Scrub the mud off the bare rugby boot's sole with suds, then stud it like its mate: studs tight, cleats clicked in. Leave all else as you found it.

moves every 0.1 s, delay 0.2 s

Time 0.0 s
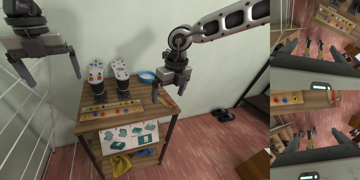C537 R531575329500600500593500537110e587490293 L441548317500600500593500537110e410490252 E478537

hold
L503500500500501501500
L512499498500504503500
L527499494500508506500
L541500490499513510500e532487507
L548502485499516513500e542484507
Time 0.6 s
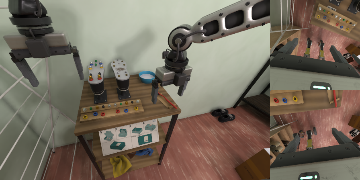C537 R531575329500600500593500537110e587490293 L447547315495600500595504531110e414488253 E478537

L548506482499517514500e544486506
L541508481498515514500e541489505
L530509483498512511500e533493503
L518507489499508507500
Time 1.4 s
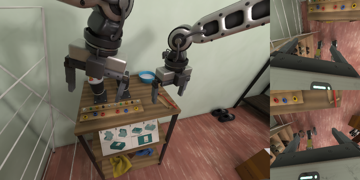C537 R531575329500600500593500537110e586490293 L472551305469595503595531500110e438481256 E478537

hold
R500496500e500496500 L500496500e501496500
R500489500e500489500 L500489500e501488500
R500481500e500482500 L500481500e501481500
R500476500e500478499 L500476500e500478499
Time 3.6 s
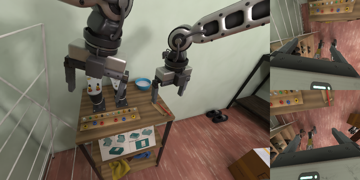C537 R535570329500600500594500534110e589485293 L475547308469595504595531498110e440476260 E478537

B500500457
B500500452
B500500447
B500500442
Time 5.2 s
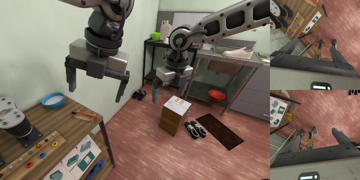C537 R541575326500600500595500530110e596490284 L480552307469595505595531494110e444481262 E478537

B500500417
B500500419
B500500421
B500500423
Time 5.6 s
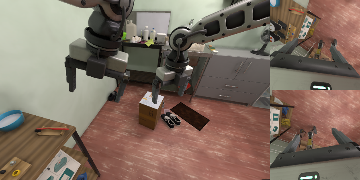C537 R541573327500600500596500528110e592488286 L479549310469595506595531491110e441479264 E478537

B500500425
B500500428
B500500431
B500500435
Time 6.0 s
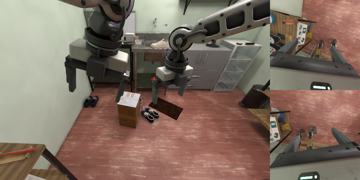C537 R539569331500600500595500531110e594484290 L479545312469595504595531495110e443475267 E478537

B500500439
B500500444
L499500500 B500500448
B500500453
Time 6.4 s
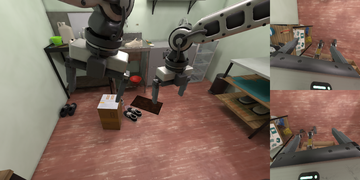C537 R540573329500600500595500530110e592488290 L479550311469595505595531493110e441479264 E478537

B500500459
R499500500 B500500464
B500500470
B500500476
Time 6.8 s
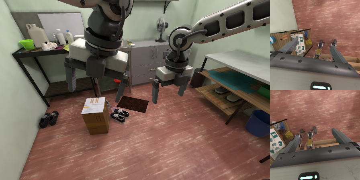C537 R539572332500600500595500531110e592487294 L478548313469595504595531495110e442478266 E478537

B500500482
B500500487
R499500500 L499500500 B500500494
hold
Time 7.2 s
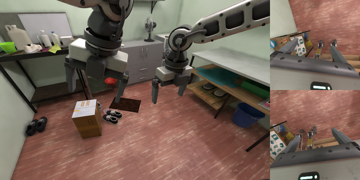C537 R534576327500600500593500536110e589491290 L475552304469595503595531499110e440482256 E478537

hold
hold
hold
E502500
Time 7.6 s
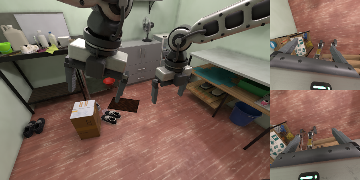C537 R533576327500600500593500537110e588491292 L474552304469595503595531500110e439482255 E478537

E514499
E537498
E566497
E595496
E621494
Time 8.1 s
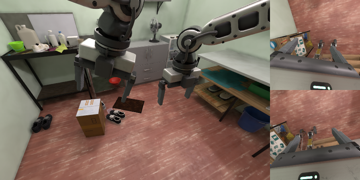C537 R539576325500600500595500531110e592491287 L478552306469595505595531495110e441482259 E486537

E641493
E656492
E663492
E663492
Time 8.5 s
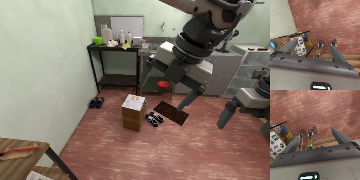C535 R580572301500600500599500483110e609487242 L518549312475595518581531451110e463478288 E519535

E656492
E642493
E622494
E595495
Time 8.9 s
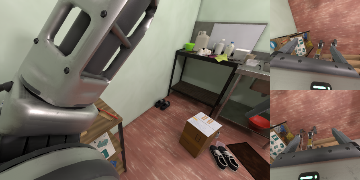C534 R610577231500600500564500423110e594492167 L569553279493595530530531410110e512483296 E563533

E565497
hold
hold
hold
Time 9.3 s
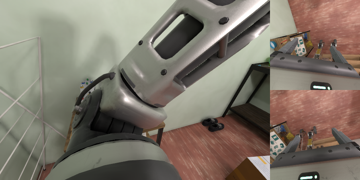C533 R599574182500600500524500403110e556489131 L583551243507595531488531406110e539480283 E579532

hold
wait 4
L501501501499499500500
L503502504498498500500
L506503507497496499500e506506513
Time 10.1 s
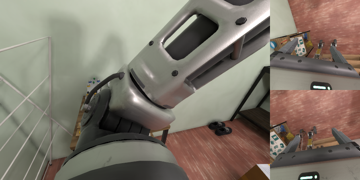C532 R596574176500600500519500402110e551489128 L584551239508595530483531406110e542481282 E580532

L508504510496494499500e510511519
L511507513494491499500e511514524
L513510517493489499500e512517529
L515513522492487499500e512521534
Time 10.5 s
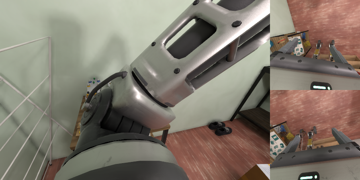C532 R596574177500600500519500402110e551489128 L588553243507597524493525403110e546485289 E580532

L516516527492484498500e510526538
L517520531491481498500e508531541
L517525537491479499500e506535543
L515531543492476499500e502539544
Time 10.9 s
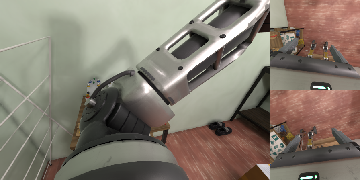C532 R596574177500600500519500402110e551489128 L594559253505599515513514402110e550496306 E580532

L512536548493474499500e496543545
L509540554494472499500e489547546
L503544559496469499500e482546544
L496548564498467500500e476543540
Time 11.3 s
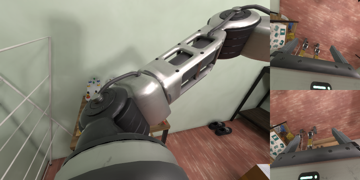C532 R596574176500600500519500402110e551489128 L600573273503600504549502413110e548515326 E580532

L489550568501467501500e470543537
L481550571503467501500e463541535
L472549572505467501500e458533530
L464545572507468501500e455526526
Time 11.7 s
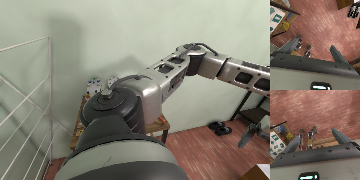C532 R596574176500600500519500402110e551489128 L595597306501600504588501453110e535534343 E580532

L457540572510469501500e452523522
L452535570512471501500e454517517
L448528565512473502500e456509513
L447520560513476502500e458503510
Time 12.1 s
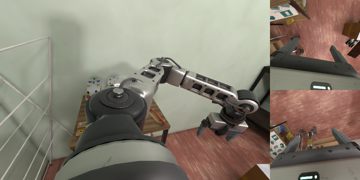C532 R596574177500600500519500402110e551489128 L576616338494598517600506500110e514544352 E580532

L448514555514479502500e461500507
L452508549513482501500
L456503542512485501500
L462500535511488502500
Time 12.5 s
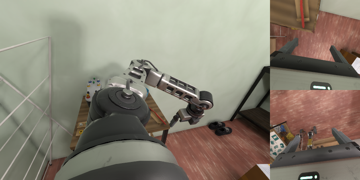C532 R596574176500600500519500402110e551489128 L553622362484593532594505534110e497544356 E580532

L469499527509491502500
L476498520507493501500
L484498512505496500500
L493498506503498500500
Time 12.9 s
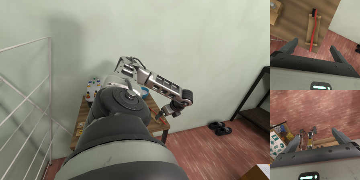C532 R596574177500600500519500402110e551489128 L540622374477588541588501547110e488541356 E580532

hold
L500500500
hold
L500500500
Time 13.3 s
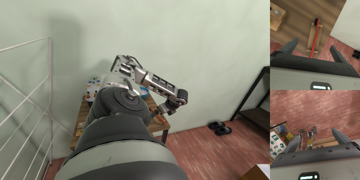C532 R596574177500600500519500402110e551489128 L537622376476587544587500550110e487540356 E580532

L500500500500500500460
L500500500499500501460
L500500500499500501460
L500500500500500500460
hold
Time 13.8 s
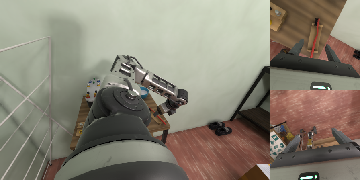C532 R596574177500600500519500402110e551489128 L537622376475587543587501550050e487541356 E580532

hold
hold
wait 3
L500513501
L500525501
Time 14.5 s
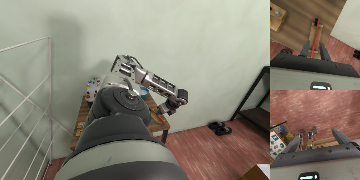C532 R596574176500600500519500402110e551489128 L537622376475587543587500550034e487541356 E580532

L500527500
L500521500
L500512500
hold
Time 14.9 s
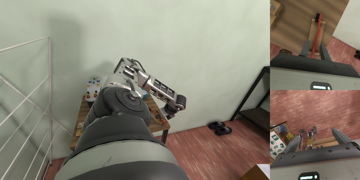C532 R596574176500600500519500402110e551489128 L537632376475587543587500550034e491544356 E580532

hold
L501500500500499500466
hold
hold
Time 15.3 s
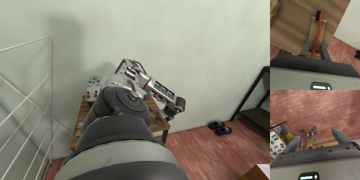C532 R596574176500600500519500402110e551489128 L537633376474587543586500550009e492545356 E580532

hold
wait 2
L499481503501499498500
L499464508502496496500
L498466521504490491500
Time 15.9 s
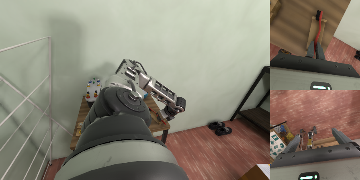C532 R596574177500600500519500402110e551489128 L537628378476587544586498552009e490543356 E580532

L497475534506484485500
L496481540508482482500
L496482541509481482500
L496483541508481482500
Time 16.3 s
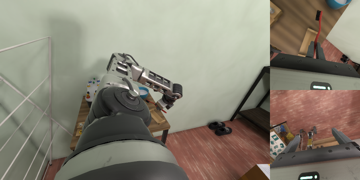C532 R596574177500600500519500402110e551489129 L535617392484587547568475569009e481537356 E580532

L497483541508481482500
L496483541509481482500
L496483540509482482500
L496482540508482482500
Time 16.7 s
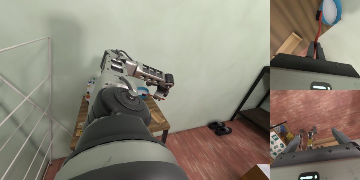C532 R596574177500600500519500402110e551489128 L534609410493583555535451579009e477535355 E580532

L496482541508481482500
L495483541509481482500
L495484540509481482500
L495486540508481482500
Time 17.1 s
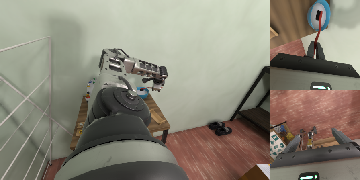C532 R596574177500600500519500402110e551489129 L532603426497578563501437578009e476534355 E580532

L495493539508483483500
L497515528506487487500
L498537516504492492500
L499544507
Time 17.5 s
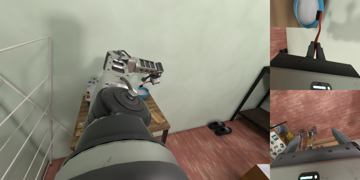C532 R596574176500600500519500402110e551489129 L529601442499571570466433567009e482537356 E580532

L499540502
L500524499
L500508499
hold
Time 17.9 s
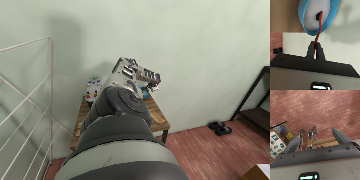C532 R596574177500600500519500402110e551489128 L529617444499570572463433564009e489544356 E580532

hold
L500480500500499500500
L498460499
L489451497503496503500
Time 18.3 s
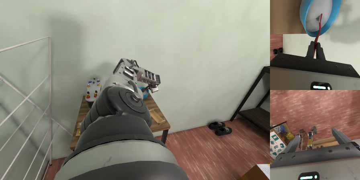C532 R596574177500600500519500402110e551489128 L529614444498570572462433564009e488543356 E580532

L479452495506492506500
L468457493509487508500
L458462491512484511500
L452467489514482513500
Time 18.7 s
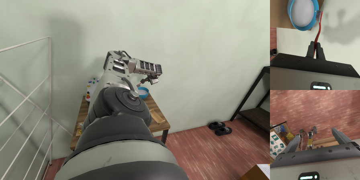C532 R596574177500600500519500402110e551489129 L518591441481561577461423551009e478535355 E580532

L449472488514480513500e487497498
L448481486515479513500e492500498
L448489485515479514500
L448498484515479514500
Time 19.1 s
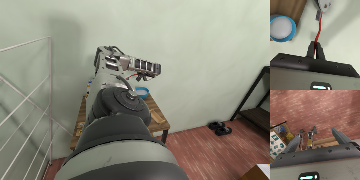C532 R596574177500600500519500402110e551489129 L496581435448536577467408521009e471532353 E580532

L450505484514480513500
L461513488511484511500
L474520491507489507500
L488524495504494504500
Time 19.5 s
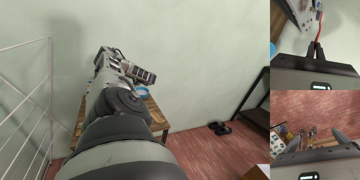C532 R596574177500600500519500402110e551489129 L477584429425511565482402496009e474533354 E580532

L496522498501498501500
L500513500
L500504500
hold
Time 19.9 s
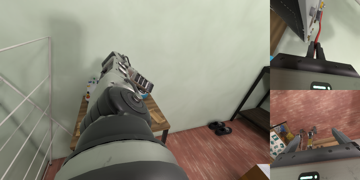C532 R596574176500600500519500402110e551489128 L475590428422508562485401494009e480538355 E580532

hold
L517502506
L533502513
L540502515
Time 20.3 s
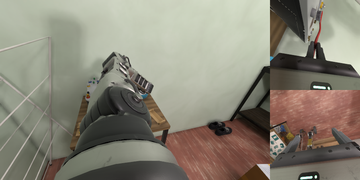C532 R596574177500600500519500402110e551489129 L477591429422508562485401494009e481539356 E580532

L534502513
L508501503
L480501492
L463501487
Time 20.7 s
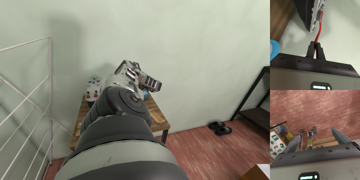C532 R596574177500600500519500402110e551489129 L488591433422507562486401494009e490545356 E580532

L466501488
L494501498
L524502508
L540503514
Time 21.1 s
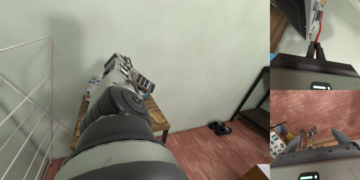C532 R596574176500600500519500402110e551489129 L479590430422508562485401494009e482540356 E580532

L537502513
L509501502
L479501490
L462501485
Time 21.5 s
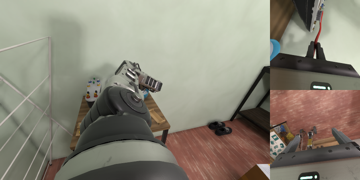C532 R596574176500600500519500402110e551489128 L488591432423507563486401494009e490546356 E580532

L465501486
L495501496
L525502508
L540502514
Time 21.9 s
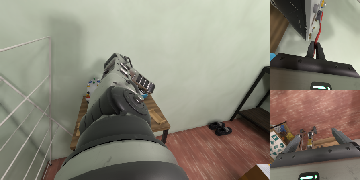C532 R596574176500600500519500402110e551489129 L480590429422508563485401494009e481539356 E580532

L537502512
L509501502
L479501491
L463501485
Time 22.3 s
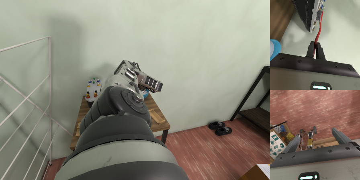C532 R596574176500600500519500402110e551489128 L488591431422508563485401494009e489545356 E580532

L465501486
L494501496
L525502508
L541502514
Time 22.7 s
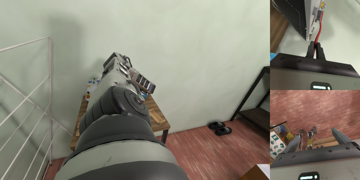C532 R596574176500600500519500402110e551489129 L478590427423508563485401494009e481539356 E580532

L538502513e530517500
L510501502
L480501490
L462501484
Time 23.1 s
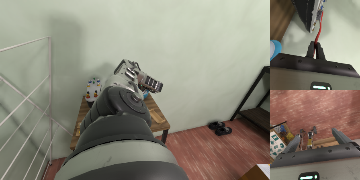C532 R596574176500600500519500402110e551489129 L490591431422508563486401494009e490545356 E580532

L465501486
L494501497
L525501509
L541502514
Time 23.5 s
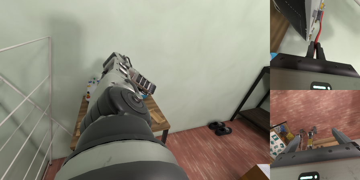C532 R596574176500600500519500402110e551489129 L479591426422508563485401494009e481539356 E580532

L538502513
L510501502
L479501490
L462501485
